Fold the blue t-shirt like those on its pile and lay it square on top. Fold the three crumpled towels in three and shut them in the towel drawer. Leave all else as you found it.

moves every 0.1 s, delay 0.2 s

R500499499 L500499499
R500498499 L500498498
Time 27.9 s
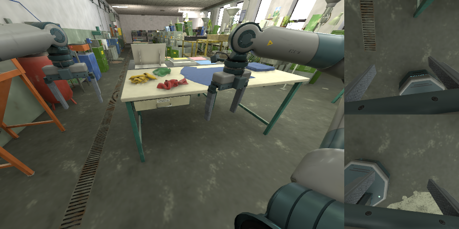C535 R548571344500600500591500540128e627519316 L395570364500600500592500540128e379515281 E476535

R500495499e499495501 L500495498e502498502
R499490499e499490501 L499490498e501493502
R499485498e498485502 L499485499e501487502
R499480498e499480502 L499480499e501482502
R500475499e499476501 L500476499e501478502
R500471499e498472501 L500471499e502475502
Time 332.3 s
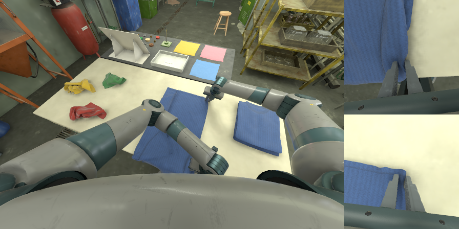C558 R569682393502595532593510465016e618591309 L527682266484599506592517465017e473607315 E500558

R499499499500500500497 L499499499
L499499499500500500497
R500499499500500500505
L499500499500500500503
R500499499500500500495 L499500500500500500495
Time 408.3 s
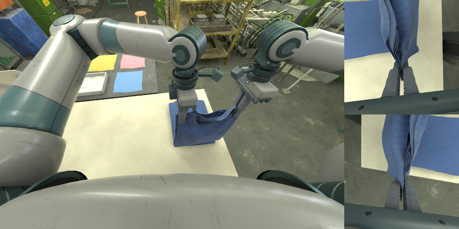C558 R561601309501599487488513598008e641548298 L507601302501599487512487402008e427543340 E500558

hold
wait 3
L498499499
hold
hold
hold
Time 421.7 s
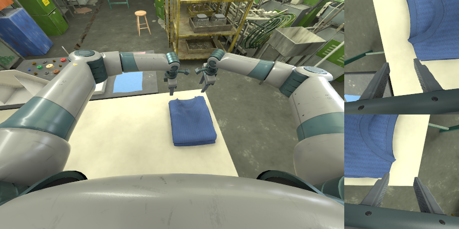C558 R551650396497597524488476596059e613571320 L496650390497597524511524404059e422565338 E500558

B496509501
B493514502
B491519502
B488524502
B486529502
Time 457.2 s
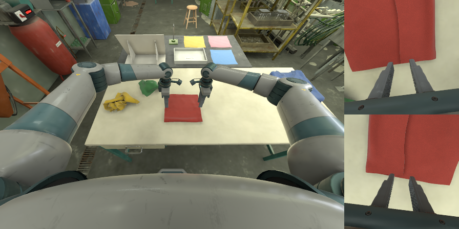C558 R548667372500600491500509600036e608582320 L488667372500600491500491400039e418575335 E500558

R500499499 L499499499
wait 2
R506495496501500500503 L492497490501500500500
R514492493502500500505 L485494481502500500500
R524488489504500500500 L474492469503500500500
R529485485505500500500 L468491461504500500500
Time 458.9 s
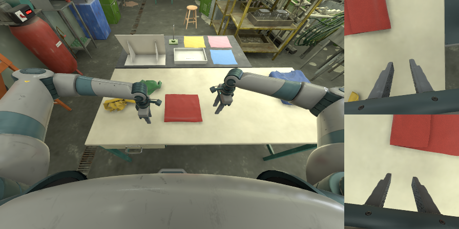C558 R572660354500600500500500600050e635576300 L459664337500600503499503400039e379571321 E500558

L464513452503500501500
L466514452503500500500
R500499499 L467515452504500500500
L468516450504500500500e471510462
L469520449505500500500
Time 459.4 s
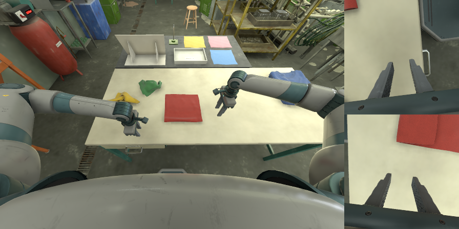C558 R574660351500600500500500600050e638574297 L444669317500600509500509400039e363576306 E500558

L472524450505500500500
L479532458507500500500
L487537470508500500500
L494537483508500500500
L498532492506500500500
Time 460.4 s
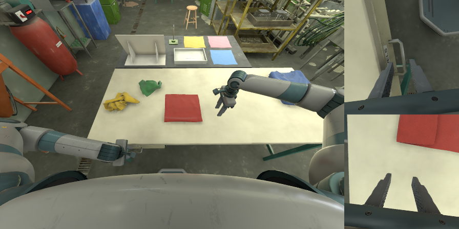C558 R574660351500600500500500600050e638574298 L430691294500597524500524403039e352591283 E500558

hold
hold
L501499499
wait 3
L499512502500500500491e504503504
L498524504e507507505
L497533506
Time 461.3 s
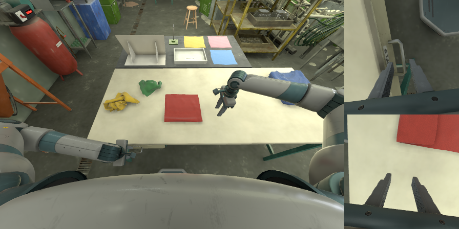C558 R574660351500600500500500600050e638574298 L430691294500597524500524403039e352592284 E500558

L498534507
L499530507
L500525506
L500519504
L500514503
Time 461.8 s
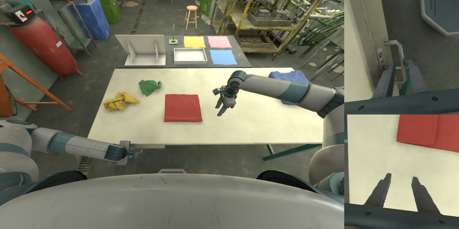C558 R574660351500600500500500600050e638574298 L429704296500597524500524403030e356596285 E500558

L500508501
hold
hold
hold
L500500499500500500470
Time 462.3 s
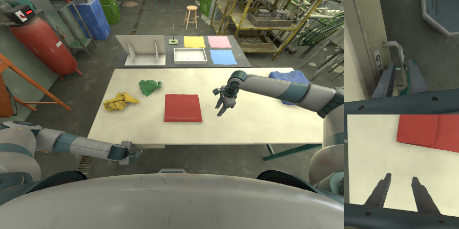C558 R574660351500600500500500600050e638574298 L429709298500597524500524403030e357599285 E500558

hold
hold
hold
hold
hold
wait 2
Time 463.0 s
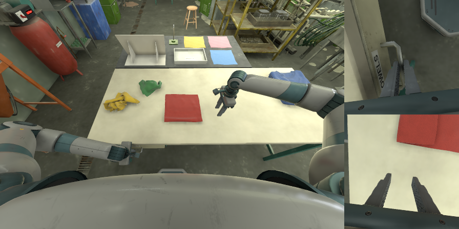C558 R574660351500600500500500600050e638574298 L429709297500597523500523403012e357599285 E500558

L500499497
L500499491
L500499483
L500499474e499506492
L500499467e498507490
L500499463e498508488
L500499462e498509486
L500499461e498509485
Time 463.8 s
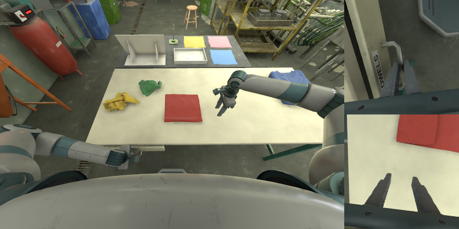C558 R574660351500600500500500600050e638574297 L429709290500597524500524403012e357600282 E500558

L500499461e499509485
L500499461
L500499461
L500499461
L500499462
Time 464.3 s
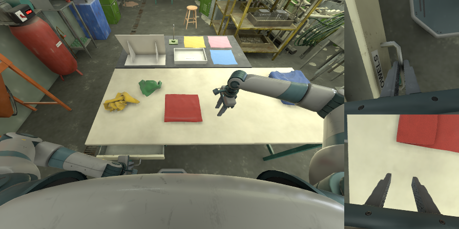C558 R574660351500600500500500600050e638574298 L429709276500597525500525403012e356605275 E500558

L500499461
L500499461e501510486
L500499461
L500499464e500509481
L500499468e497507475
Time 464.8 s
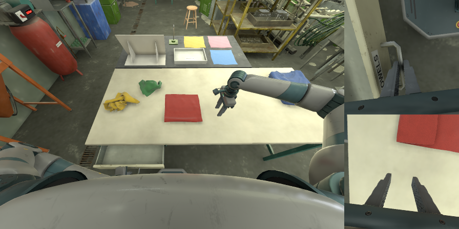C558 R574660351500600500500500600050e638574298 L429709261500597525500525403012e356609268 E500558

L500499473
L500499479
L500499486
hold
hold
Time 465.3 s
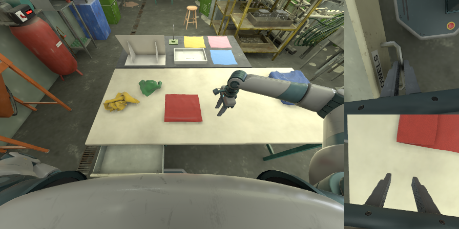C558 R574660351500600500500500600050e638574298 L429709250500597525500525403012e355613259 E500558

hold
L499499491
L499499485
L500499479
L500499478
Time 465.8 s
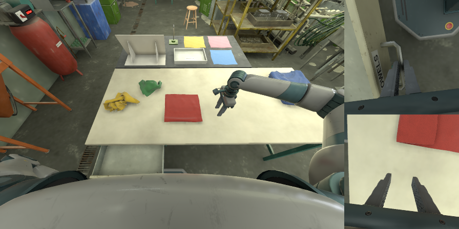C558 R574660351500600500500500600050e638574298 L429709247500597525500525403012e355613258 E500558

L500499478
L500499479
L499499484
hold
hold
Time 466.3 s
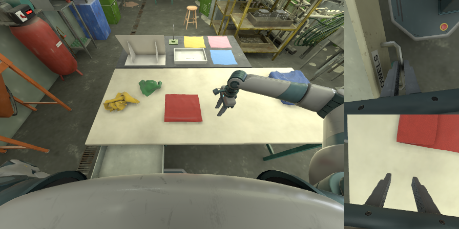C558 R574660351500600500500500600050e638574298 L429709239500597525500525403012e355615253 E500558

hold
L499499493
L499499487
L499499483
L499499482e503504495
L499499487
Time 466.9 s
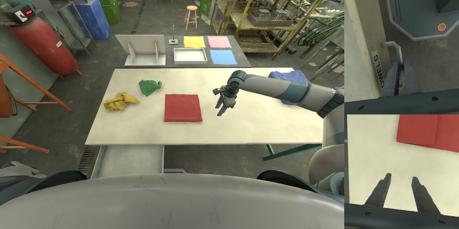C558 R574660351500600500500500600050e638574298 L429709237501597524500524403012e355616251 E500558

hold
hold
L499499497
hold
hold
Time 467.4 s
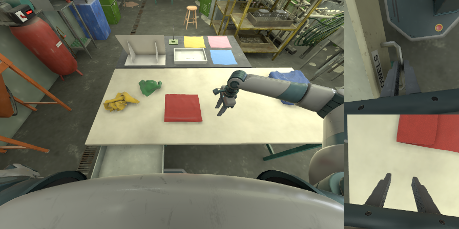C558 R574660351500600500500500600050e638574298 L429709233501597524500524403012e356617250 E500558

L499499493
L499499488e499501489
L499499484e498501483
L499499483e498500482
L499499487e499500487
hold
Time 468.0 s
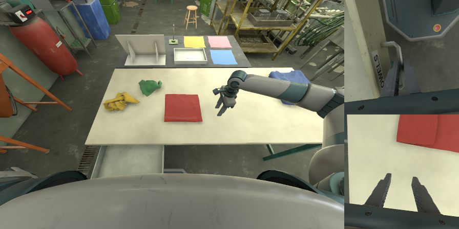C558 R574660351500600500500500600050e638574298 L429709230501597524500524403012e356617247 E500558

hold
hold
hold
hold
L499499494
L499499490
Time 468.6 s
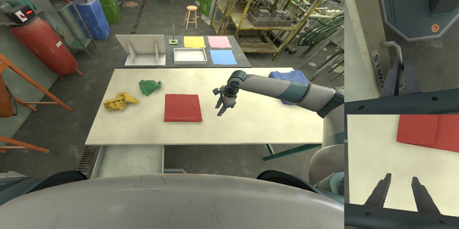C558 R574660351500600500500500600050e638574298 L429709228501597524500524403012e355617244 E500558

L499499486
L499499485
L499499488
hold
hold
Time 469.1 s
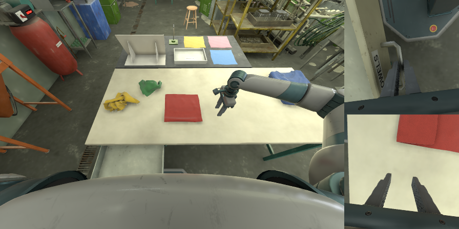C558 R574660351500600500500500600050e638574298 L429709224501597524500524403012e356618242 E500558

hold
L499499494
L499499490
L499499487
L499499486
hold
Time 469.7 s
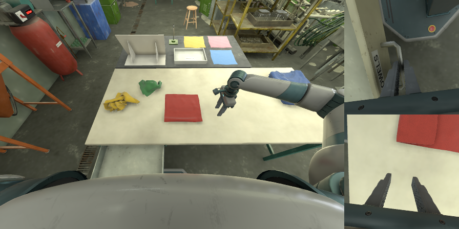C558 R574660351500600500500500600050e638574298 L429709222501597524500524403012e356618240 E500558

L499499493
hold
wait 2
L499499494
L499499491
L499499488
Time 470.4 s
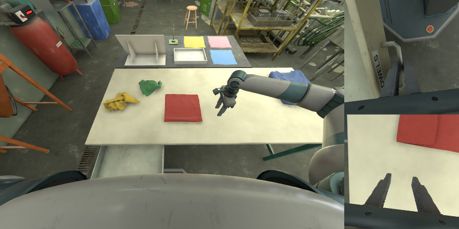C558 R574660352500600500500500600050e638574298 L429709219501597524500524403012e356619239 E500558

L499499488
hold
L499499494
hold
hold
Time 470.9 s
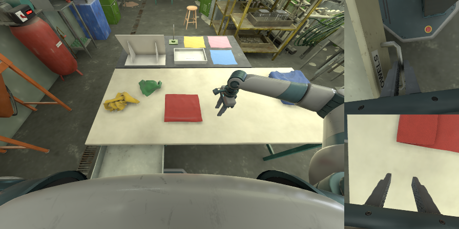C558 R574660352500600500500500600050e638574298 L429709216501597524500524403012e357620237 E500558

hold
L499499499500500501518
hold
L500498500
L500495499e500499503
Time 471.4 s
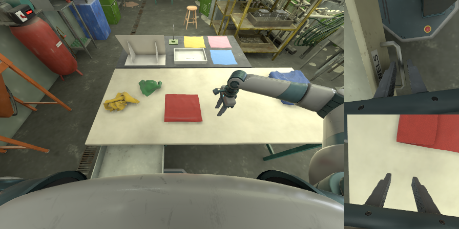C558 R574660352500600500500500600050e638574298 L429709216500597524500524403030e357620236 E500558

L500484496502500500500e498497498
L500473494504500500500e494493486
L501465494506500500500e491490475
L503460498509500500500e492491472
L506456502512500500500e495492466
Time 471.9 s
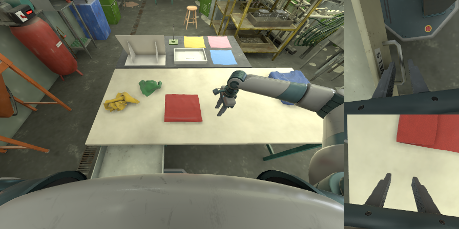C558 R574660352500600500500500600050e638575298 L429703215500596526500526404030e356619235 E500558

L511456506514500500500e499494462
L517466514512500500500e505502471
L523479524509500500503
L529489538506500500500
L533494549
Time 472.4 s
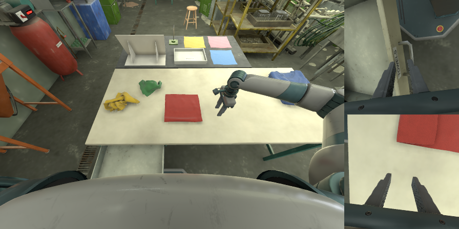C558 R574660352500600500500500600050e638574299 L433687218500591541500541409030e355616222 E500558

L534497553501500500500e525529525
L534500551498500500500e527529531
L533503548495500500500e528527535
L532506545492500500504e528525538
L532507545491500500500
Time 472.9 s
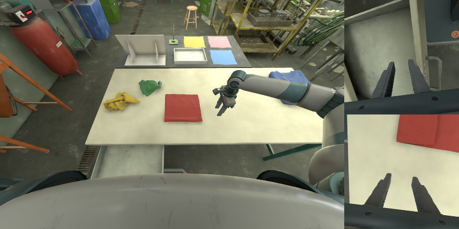C558 R574660352500600500500500600050e638575298 L447685237500590543500543410033e364627227 E500558

L531507545490500500500
L529505545490500499500
L527502545490500499504
L526497545490500499500e526509548
L525491545489500500500
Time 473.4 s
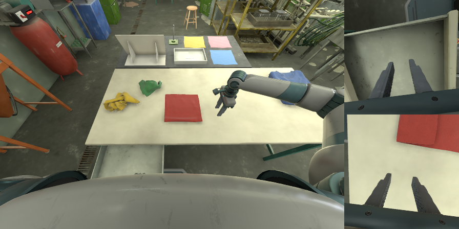C558 R574660352500600500500500600050e638575298 L460688257500595530500530405041e376636243 E500558

L523486546489500500500
R499499499 L522482546489500500503
R495500498501500500500 L521480546490500500500e526496550
R491502496502500500500 L520478546490500499500e522486561
R485504495502500500500 L518477547e517473573
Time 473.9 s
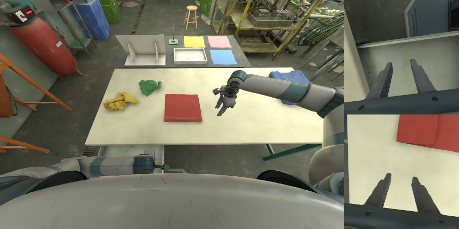C558 R574660351500600500500500600050e638574298 L470684276500599514500514401044e388639263 E500558

R480506494503500500500 L517475548497500500504e514462580
R477507494503500500500 L516473549499500500500e512453580
R476507493503500500500 L515473549e510446575
R476507493504500500500 L514477549e508444566
R477507493504500500500 L513482550e508452551
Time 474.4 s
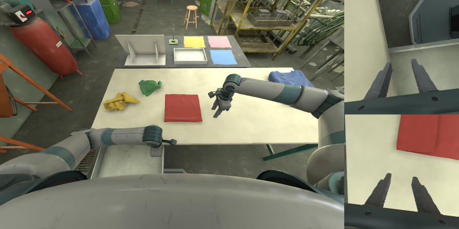C558 R567662350500600503500497600050e636577299 L479674296500600507499507400048e396628292 E500558

R476507493504500500500 L512489552501500500500e508465535
R477507493503500500500 L512494553502500499503e509477523
R476507493503500500500 L511497554503500499500
R476507493503500500500 L510499555504500499500
R476507494504500500500 L510500557504500500500
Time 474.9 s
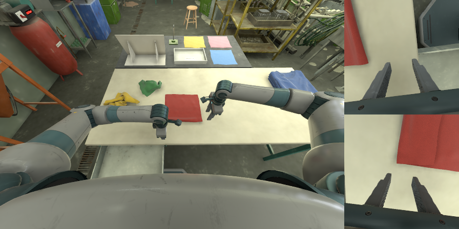C558 R558666347500600508500492600050e631581302 L485669318500600508499508400051e400611313 E500558

R477507494504500500500 L509501555504500500500
R481506494 L507501547
R486504495502500500500 L504501535503500499500
R491501497 L502500521
hold
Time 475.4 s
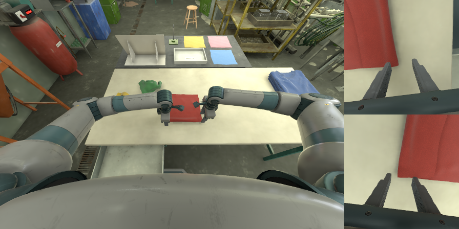C558 R549669345500599513500487599050e626586305 L489669341500599512499512401051e405605318 E500558

L500499502
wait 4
L499500498
hold
hold
hold
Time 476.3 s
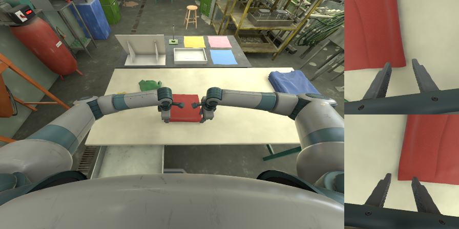C558 R547669345500599514500486599050e625587305 L489670345500599514499514401051e406604319 E500558

R499504499 L499503499
R499509499501500500500 L499508499501500500500
R499516499 L499515499
R500520499502500500500 L499520499502500500500
R500522499 L499523499
